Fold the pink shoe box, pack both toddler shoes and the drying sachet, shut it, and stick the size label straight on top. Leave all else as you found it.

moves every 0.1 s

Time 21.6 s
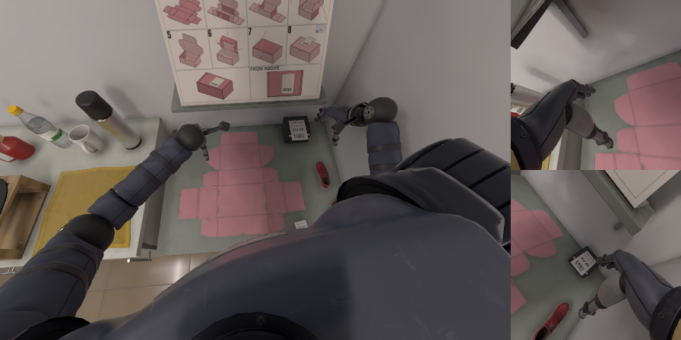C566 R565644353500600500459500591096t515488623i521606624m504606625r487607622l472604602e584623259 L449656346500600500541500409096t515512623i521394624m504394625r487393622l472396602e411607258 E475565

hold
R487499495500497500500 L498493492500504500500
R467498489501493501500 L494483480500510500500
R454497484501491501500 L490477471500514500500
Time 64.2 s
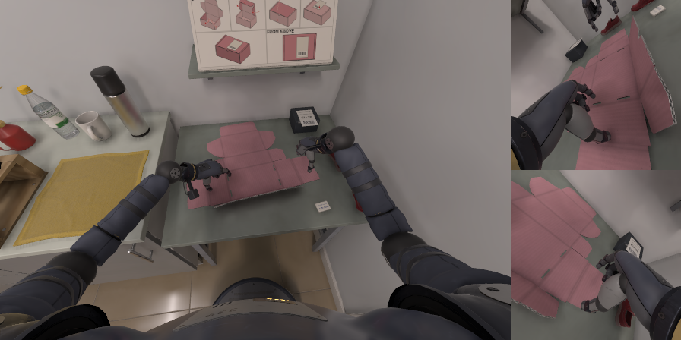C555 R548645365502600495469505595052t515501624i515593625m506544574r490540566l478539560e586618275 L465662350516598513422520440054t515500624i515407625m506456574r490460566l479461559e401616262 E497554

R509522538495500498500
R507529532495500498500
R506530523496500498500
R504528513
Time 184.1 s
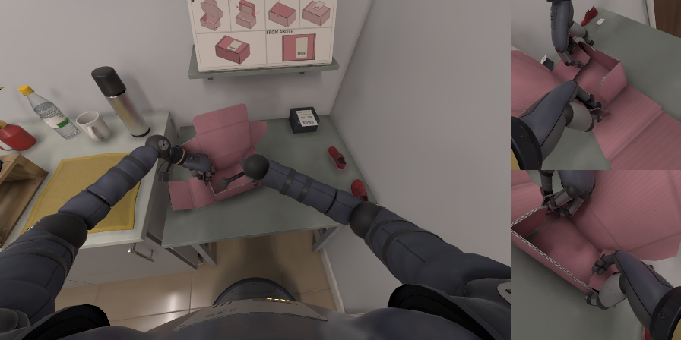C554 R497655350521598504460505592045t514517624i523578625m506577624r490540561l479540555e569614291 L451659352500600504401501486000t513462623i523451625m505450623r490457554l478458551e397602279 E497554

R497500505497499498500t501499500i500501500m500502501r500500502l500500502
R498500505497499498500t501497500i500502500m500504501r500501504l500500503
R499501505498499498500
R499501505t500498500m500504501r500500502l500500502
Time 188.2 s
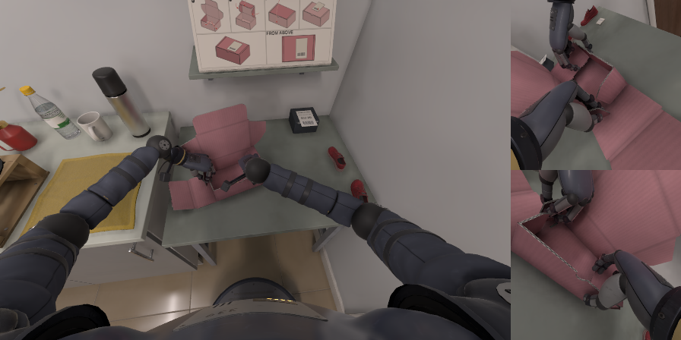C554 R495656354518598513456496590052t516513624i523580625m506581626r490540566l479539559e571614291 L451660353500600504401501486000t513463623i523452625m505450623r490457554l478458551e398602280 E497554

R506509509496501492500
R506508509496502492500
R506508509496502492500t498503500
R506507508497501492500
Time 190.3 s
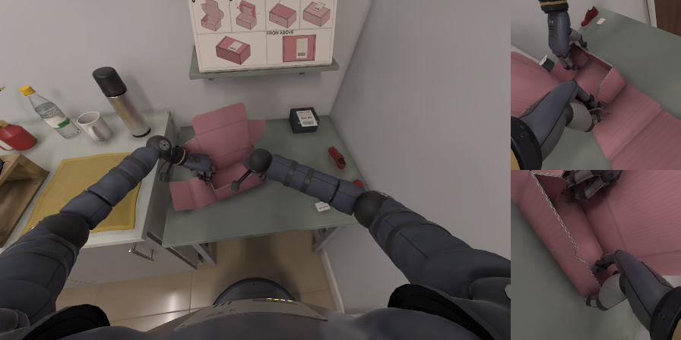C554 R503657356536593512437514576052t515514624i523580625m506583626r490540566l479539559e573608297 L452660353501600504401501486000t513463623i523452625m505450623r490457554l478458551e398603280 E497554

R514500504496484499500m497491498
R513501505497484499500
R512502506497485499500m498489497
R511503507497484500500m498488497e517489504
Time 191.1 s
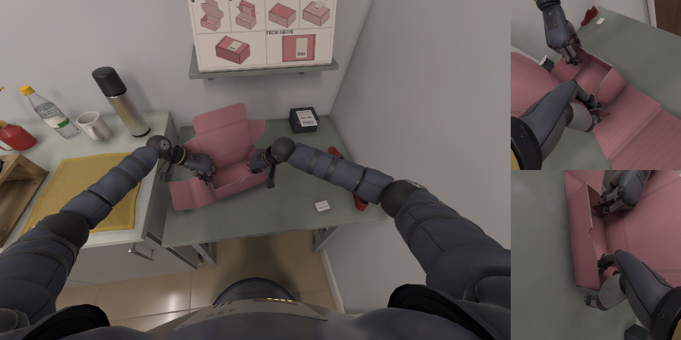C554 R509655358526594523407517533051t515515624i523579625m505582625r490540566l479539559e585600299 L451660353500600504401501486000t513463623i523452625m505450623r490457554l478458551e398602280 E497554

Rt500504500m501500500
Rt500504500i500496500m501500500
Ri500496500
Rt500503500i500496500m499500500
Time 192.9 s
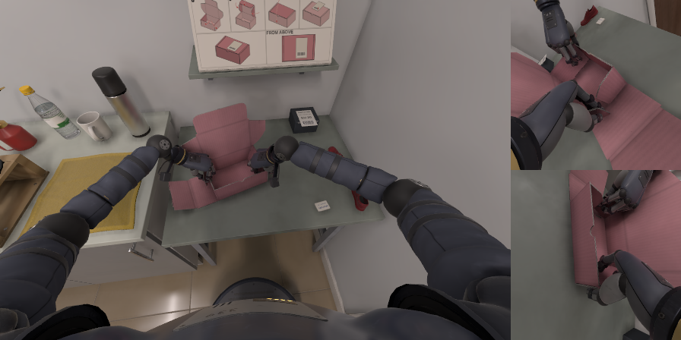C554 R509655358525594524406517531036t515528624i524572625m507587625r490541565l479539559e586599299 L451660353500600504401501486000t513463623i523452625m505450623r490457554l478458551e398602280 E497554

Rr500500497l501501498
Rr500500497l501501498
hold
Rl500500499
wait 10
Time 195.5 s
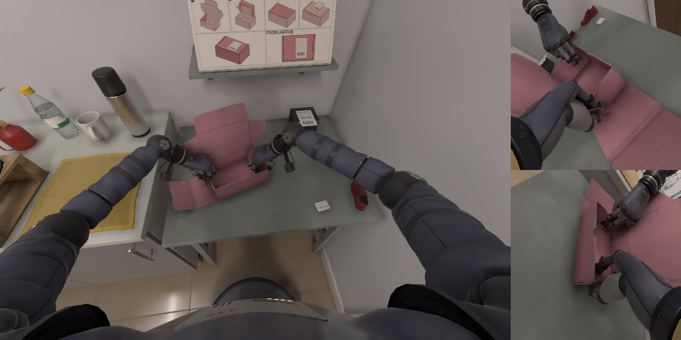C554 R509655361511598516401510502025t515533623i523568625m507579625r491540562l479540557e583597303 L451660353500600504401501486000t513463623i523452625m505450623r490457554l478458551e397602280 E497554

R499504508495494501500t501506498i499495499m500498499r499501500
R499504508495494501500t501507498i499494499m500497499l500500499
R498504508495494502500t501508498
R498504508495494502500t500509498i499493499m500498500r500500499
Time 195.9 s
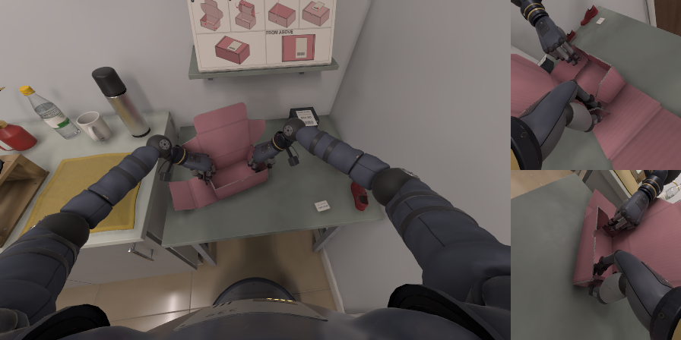C554 R508655362506599510401507490022t516534623i524567625m506576624r490541561l478540556e579596305 L451660353500600504401501486000t513463623i523452625m505450623r490457554l478458551e397602280 E497554

R498504508495494501500t500511497i499493498m500497500
R497504508495494501500t500512496i499491498m500497500l501500499
R497504509495493502500t500514496i499491498m500496500
R497504508495493502500t500515495i499491498
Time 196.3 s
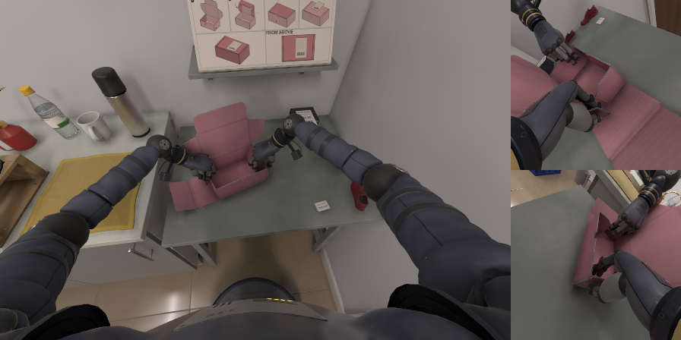C554 R508655363502600505402503480019t516535623i524565625m506572624r490541560l479540555e573595307 L451660353500600504401500486000t513463623i523452625m505450623r490457554l478458551e397602280 E497554

R497505508495494502500t500517494i499490497m500497499
R496504507495495501500t500518493i499489497m500496499r500501500l500501499
R496504506496496500500t500519493i499488497r500501499
Rt500521492
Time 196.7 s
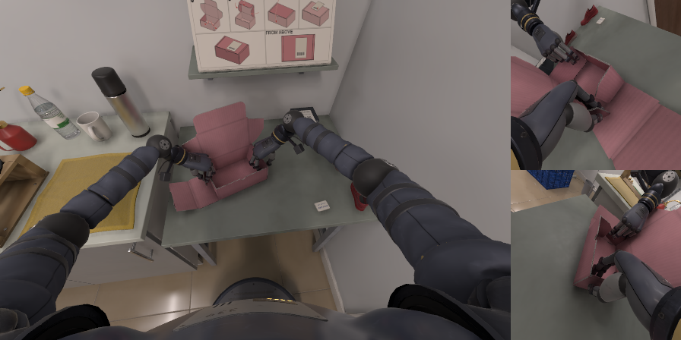C554 R508655364500600500404500473016t516535623i524564625m506569623r490542559l478541554e568593309 L451660353500600504401501486000t513463623i523452625m505450623r490457554l478458551e397602280 E497554

R496504504499500500500t500522491i498488496m499497499
Rt501523491i498488496
R496505504t501524490i498487496m500496499r500500499l500500499
Rt501525489
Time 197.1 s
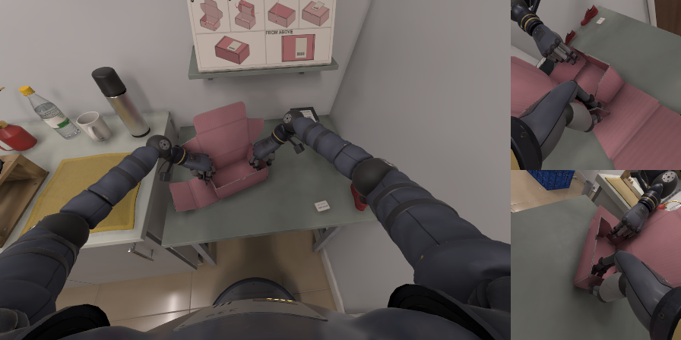C554 R508655364500600500404500473015t516535624i524563625m506568623r490542559l478541554e568593309 L451660353500600504401501486000t513463623i523452625m505451623r490457554l478458551e397602280 E497554

Rt501526489i498486496
Rt501527488i498486495m500496499
Rt501528488i497485495r500500499l501500499
Rt501529486m499495498
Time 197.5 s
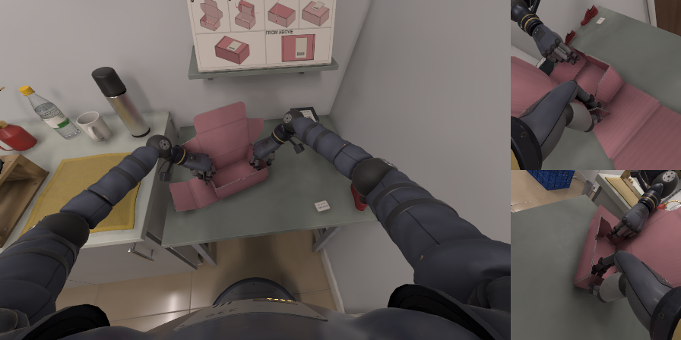C554 R508655364500600500404500473014t516536624i524563625m506567623r490543558l478541553e568593309 L451660353500600504401501486000t513463623i523452625m505451623r490457554l478458551e397602280 E497554

L495525497t506469485i496515492m500511494
R496508505499498499500t500522491i499488496m500498499r500500498l500501499 L495521498497500500500t505477491i497511495m500507497
R496511506500497497500t499516494i499491497m500501500 L496517499t504482493i498508496m501505498
R497512506501497496500t498513496i499492498m500503501l500501499 L496513499498500500500t504485495i499507497m501503498r500500501
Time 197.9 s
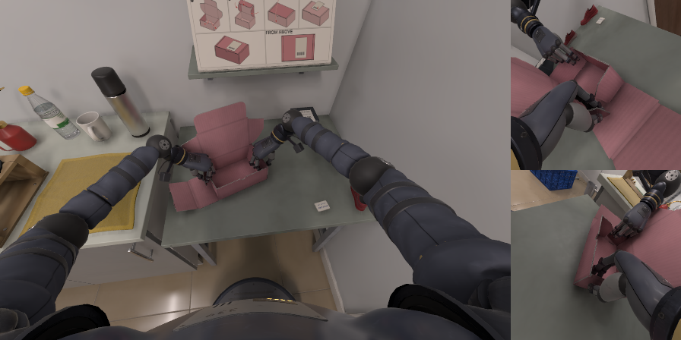C554 R508656365502600500404502470014t516536623i524563625m506567623r490543556l478542551e566592310 L451660353500600504401500486000t513463624i523452625m505450623r490457555l478458551e397602280 E497554

R498515505500497497500t497510497i499494499m500504502 L498509500t503488496i498505498m500502499
R499519504499498498500t500509498m500503501 L499504501498500499500t503490497i499504498
R501521503499500498500t501508498i499496499r500500501 L501501501499500499500t503491498m500501500
R502524502t501508498m500502500 L501501502t503492499i499504499
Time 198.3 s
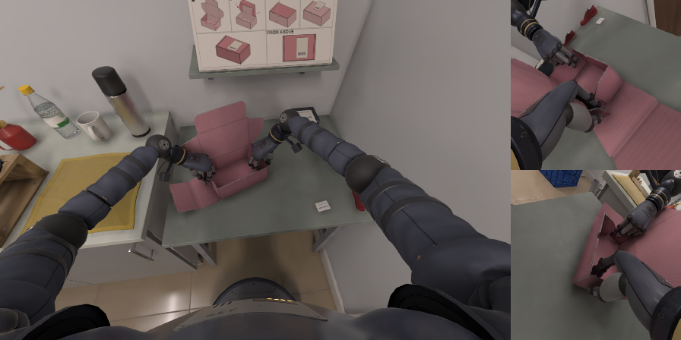C554 R508657366504600503406505467019t515533625i524562625m506571624r490543553l478542551e565592310 L452659352500600505401500486000t513464624i524451625m506449624r490457555l478458551e397602279 E497554

R503527501498501497500 Lt503493498
R504530501t501509497i500498499r499500504 Lr500500501
R506531500m500501500r499500505l501499501 Lt503494498
R507530500t501511497r499500506 L500504503i499503499r500501502l501501501
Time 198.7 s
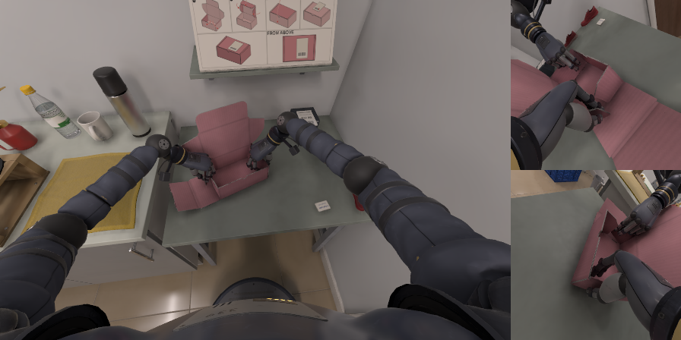C554 R507659367505600506406507467023t515528625i523560624m506573624r490542550l478542551e564593311 L452658353500600505401501486000t512464624i523451625m506449624r490457556l478458551e398602280 E497554

Rr499500507
Rl500500501 Li500502499
Lr500500501
Rr500500508l501500501 Ll500500501
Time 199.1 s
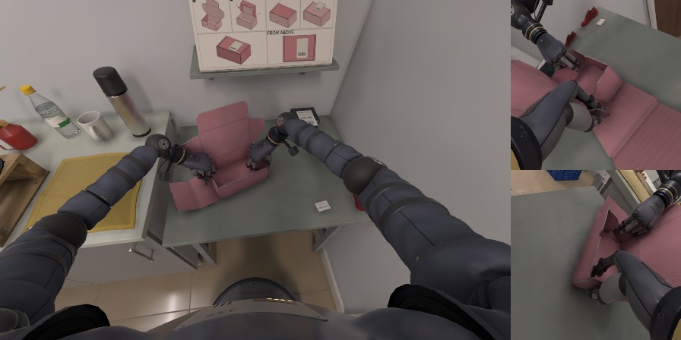C554 R507659367506600507406508467024t515527625i524560624m506573624r490542550l478541552e564593310 L452658353500600505401501486000t512464624i523452625m506449624r490458557l478459552e397602280 E497554

Rl501500501 Lt504494499m500501500r500500501
hold
Ri499500500r499500508
Rt501513497
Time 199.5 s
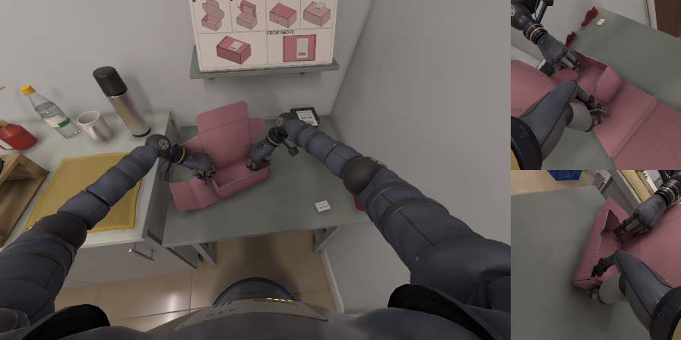C554 R507660367506600507406508467025t514527625i523560624m506573624r491542551l478541553e563593310 L452658353500600505401501486000t513465624i523453625m506449624r490458558l478459553e397602280 E497554

R509521501493502500500t502520495i499496499m500497499l501499501
R509515504492501502500t504532489i499490497m500491498 Li500499500
R509509506492501504500t506542482i498485495m500486496r499500507
R507504507492501505500i498487495r499500505l500501499
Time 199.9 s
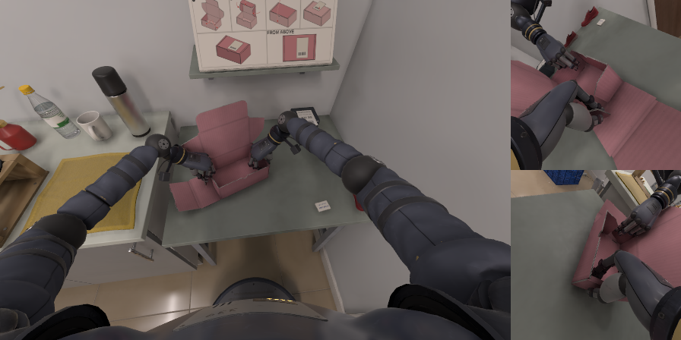C554 R507659367503600505406504465013t513529625i522553623m506562621r490543554l479540554e563592310 L452658352500600505401501486000t513465625i523452625m506449624r490458558l478459553e397602279 E497554

R506501507492502505500t506541481m500495498r499500503l500501498
R504502504493502505500
R503504501493502505500i499494497m500501500r500499500
R503505500493502506500l500501499
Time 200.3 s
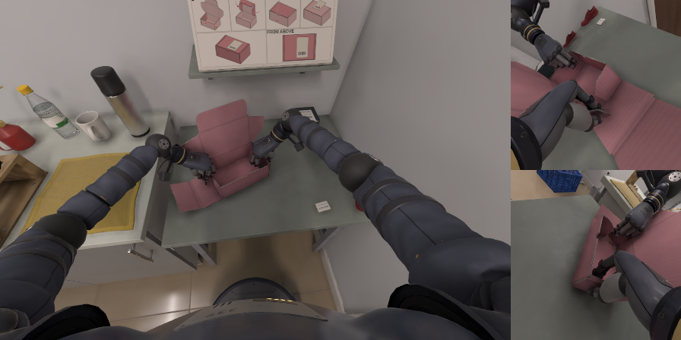C554 R508658368497600501407498464012t512529625i521552622m506560620r490544556l478541552e560591310 L452658352500600505401501486000t513465625i523453625m506449624r490457558l478459553e397602278 E497554

R503505500494503506500t508541481
R503505500494503506500r500499499
R503506499494502506500i500494497
R503506499494502505500
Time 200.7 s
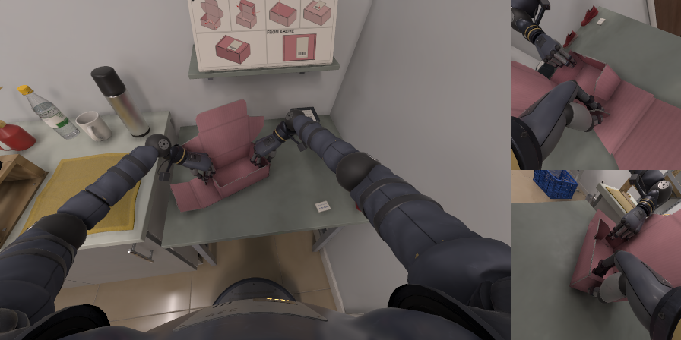C554 R508657368490600499407490465011t513530625i522553622m506560620r490544556l478542551e559591310 L452658352500600505401500486000t513465625i523453625m506449624r490457558l478459553e397602278 E497554

hold
R502507498496502499500t506540481
R501507498497502497500 Lt503493498m500502499r500501501
R501507498498502495500
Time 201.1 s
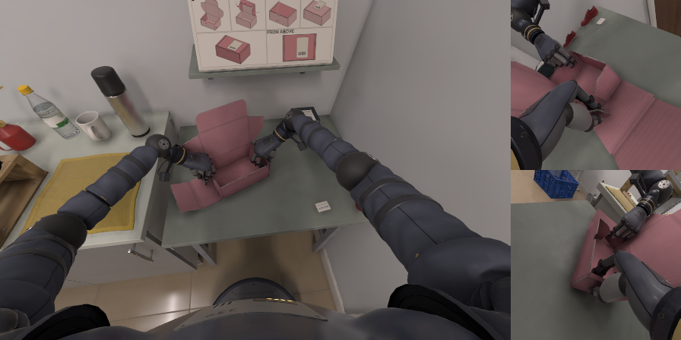C554 R508657368493600500407493465011t513531625i523553622m506560620r490544556l478542551e559590310 L452659352500600505401501486000t513465624i523452625m506449624r490458558l478459553e397602278 E497554

R500507497498503495500t507538482
R500507497498502495500i498492496
R500507498498502496500e497497502 L500502500
Re497497502
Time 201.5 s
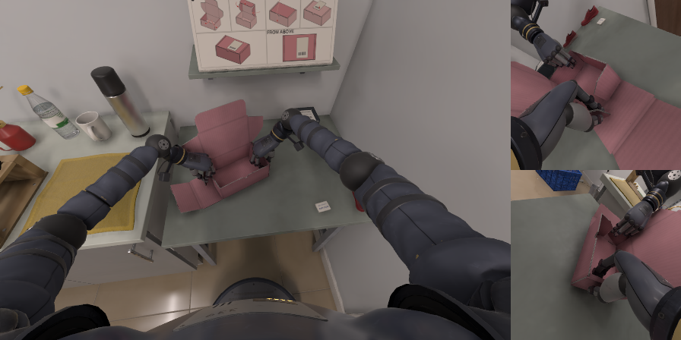C555 R508658368500600502406500466010t513532625i522554622m506560620r490544555l478542551e561590310 L452659352500600504401501486000t513465624i523452625m506449624r490458558l478459553e397602278 E497554

hold
hold
R501506498497501500500
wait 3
Ri499491496e492506498
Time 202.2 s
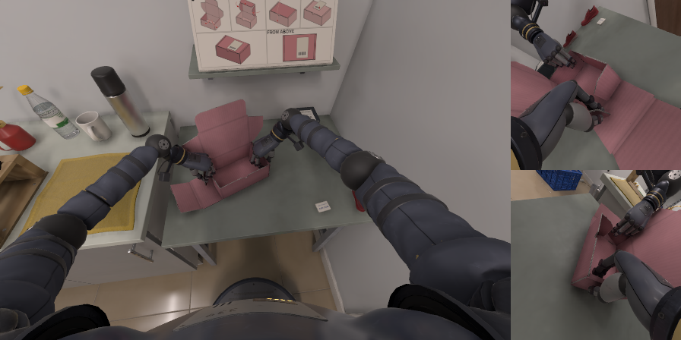C555 R508657368500600502406501466010t513532625i522554622m506560620r490544555l478542551e561590310 L452659352500600504401501486000t513465624i523452625m506449624r490458558l478459553e397602278 E497554

Re490510496
Rt506536483
Re490508497
hold
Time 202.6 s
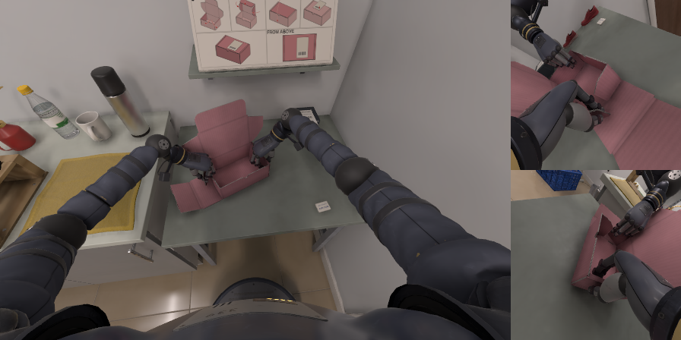C555 R508657368500600502406500466010t513532625i522554622m506560620r490544555l478542551e559593309 L452659352500600504401501486000t513465624i523452625m506449624r490458558l478459553e397602278 E497554

hold
hold
R503506496496502500500e498505497 L502501500
R505505494496504500500e504509495 L504501500500499500500
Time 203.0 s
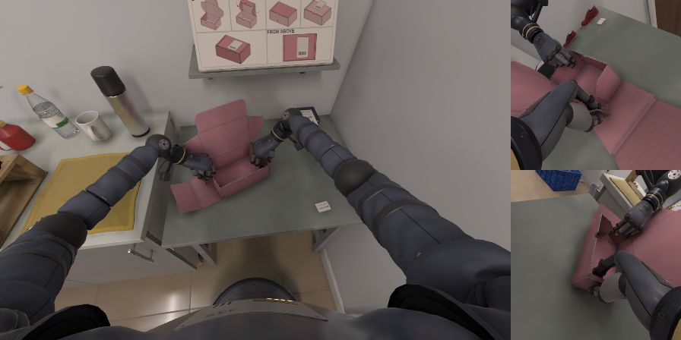C555 R509657367500600501406500467010t512532624i522554622m506560620r490544555l478542551e559594308 L452659352500600504401501485000t513465624i523452625m506449624r490458558l478459553e397602278 E497554

R508505492496505499500t507536483 L506500501
R510505490496505500500 L507500500499499500500
R511505489496506500500 L509500500499498500500
R512505487496507500500i499489495 L511500501500498500500
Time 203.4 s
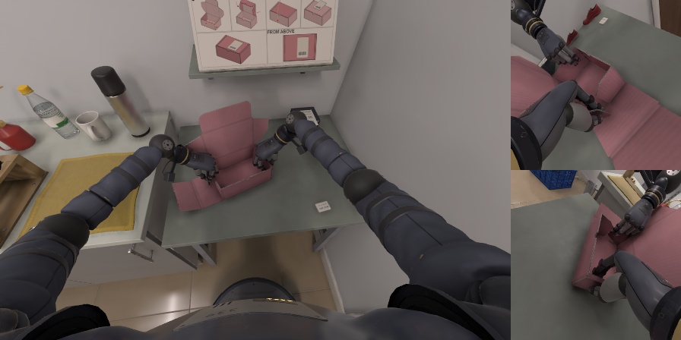C555 R512657363501600500404501473009t512533624i522555623m506560620r490544556l478542551e565599304 L456658352500600504401500483000t513465624i523452625m506449624r490458559l478459553e398603278 E497554

R513505485497508500500 L512501501500498500500
R513505485497509501500 L513501500500498500500
R513504484497509501500 L514501500500498500500e503500503
R514504484497509500500 L514501500500497500500
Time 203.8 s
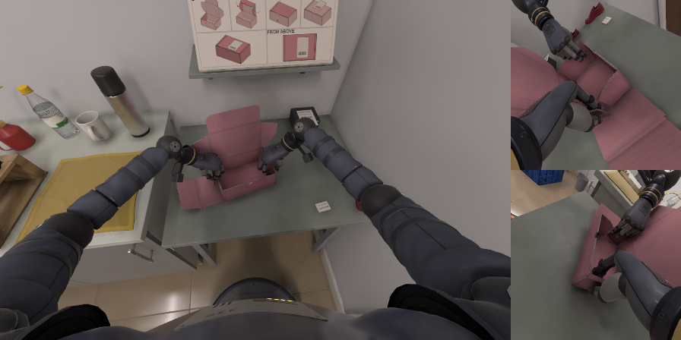C555 R517657357501600500401501483009t512533624i522555623m506560620r490544556l478542551e576605297 L461658352499600505402500480000t513465624i523452625m506449624r490458559l478459553e400603279 E497554

R513504484497509500500 L514501501
R512504484496508501500 L515501500499498500500
R512504484496508501500 L515500500499497500500
R512504485497508501500 L514500500500497499500
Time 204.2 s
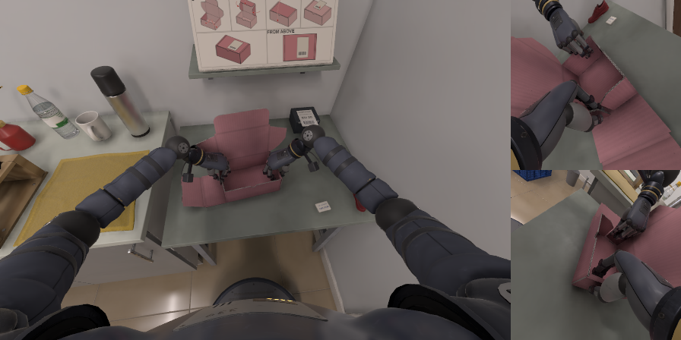C555 R521657351501600500400501494009t512533624i522555623m506560620r490544556l478542551e584609290 L468658352499600504403500476000t513465624i523452625m506449624r490458559l478459553e402604280 E497554

R511503486497508501500 L513501500500498500500
R510503487497508501500 L513501500500498500500
R508503489497507501500 L511501500
R507503490497506501500t508534484 L509502500500499500500
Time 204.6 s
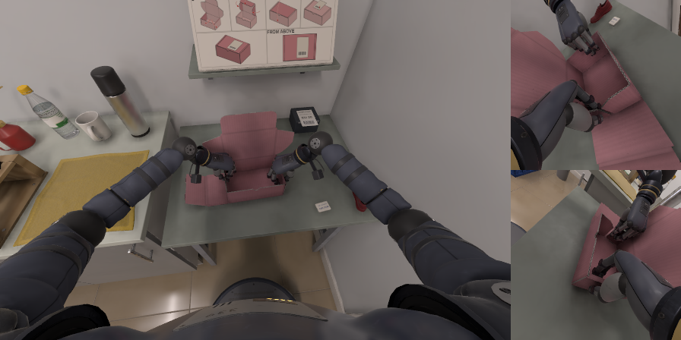C555 R525657346501600500400501502009t512533624i522555623m506560620r490544556l478542551e591611284 L473658352499600505403500474000t513465624i523452625m506449624r490458559l478459553e405605281 E497554

R506503492497505501500 L507501500499499500500
R505503493497504501500 L506501500499499500500
hold
hold
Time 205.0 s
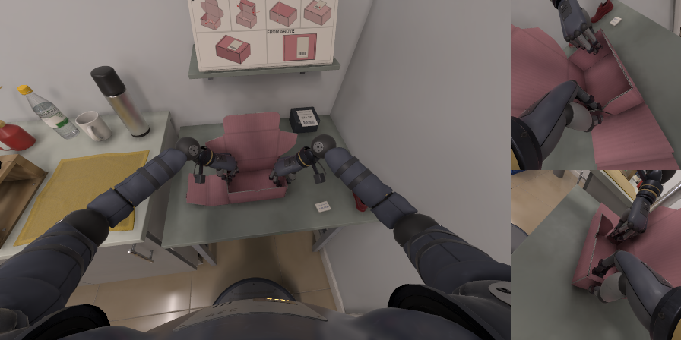C555 R526657344502600499400502506009t512533624i522555623m506560620r490544556l478542551e593611281 L475658352499600504404500473000t513465624i523452625m506449624r490458559l478459553e406605282 E497554

L500501500
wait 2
R502503499497501506500
R503503499498500511500
R503503499498499513500
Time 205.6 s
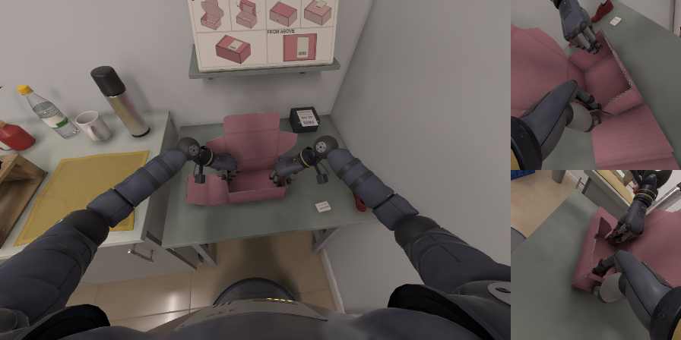C555 R526657344495600500400495504009t512533624i522554622m506560620r490545557l478542551e594612279 L475658352499600504404500473000t513465624i523452625m506449624r490458559l478459553e406605282 E497554

R503504499497499513500t509535483
R503505499497499513500
R502505498497499513500
R502506498497499514500
